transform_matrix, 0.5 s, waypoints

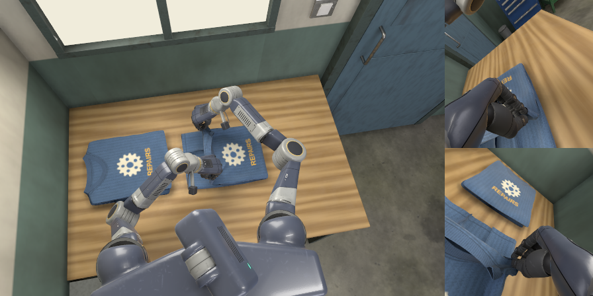R 602 -57 101, 0 -1 -100, 9 100 -1, 0, tips 15 42 125, 21 54 126, 2 48 125, -13 47 122, -28 49 109. L 382 -62 102, -1 0 -100, -8 100 0, 0, tips 16 -34 123, 21 -46 124, 4 -46 125, -13 -47 122, -28 -49 109. Base. Camera -5 -13 1314, 38 -8 -92, -17 -98 2
right matrix: -0.996 0.086 -0.001 0.602 0.086 0.996 -0.010 -0.057 0.000 -0.010 -1.000 0.101; gripper: 0.000; thumb: 0.015 0.042 0.125; index: 0.021 0.054 0.126; middle: 0.002 0.048 0.125; ring: -0.013 0.047 0.122; little: -0.028 0.049 0.109
left matrix: -0.997 -0.083 -0.005 0.382 -0.083 0.997 -0.003 -0.062 0.006 -0.002 -1.000 0.102; gripper: 0.000; thumb: 0.016 -0.034 0.123; index: 0.021 -0.046 0.124; middle: 0.004 -0.046 0.125; ring: -0.013 -0.047 0.122; little: -0.028 -0.049 0.109
base: 0.000 0.000 0.000

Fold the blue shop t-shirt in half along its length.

right matrix: -0.996 0.087 0.000 0.601 0.087 0.996 -0.002 -0.063 0.000 -0.002 -1.000 0.101; thumb: 0.021 0.080 0.103; index: 0.019 0.030 0.115; middle: 0.005 0.037 0.119
left matrix: -0.997 -0.083 -0.004 0.381 -0.083 0.997 0.005 -0.069 0.004 0.005 -1.000 0.101; thumb: 0.020 -0.068 0.106; index: 0.018 -0.028 0.115; middle: 0.005 -0.037 0.120; ring: -0.012 -0.046 0.122; little: -0.028 -0.050 0.109
base: 0.000 0.013 -0.002
